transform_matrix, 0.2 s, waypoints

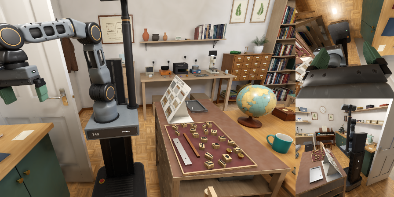R 384 -177 409, 0 0 -100, 0 -100 0, 94. Base. Camera 872 184 574, -92 9 -38, 11 99 -3
matrix: 1.000 0.000 0.000 0.384 0.000 -1.000 0.000 -0.177 0.000 0.000 -1.000 0.409; gripper: 0.094
base: 0.000 0.000 0.000

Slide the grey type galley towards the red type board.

matrix: 1.000 0.000 0.000 0.384 0.000 -1.000 0.000 -0.177 0.000 0.000 -1.000 0.408
base: -0.001 0.000 0.005
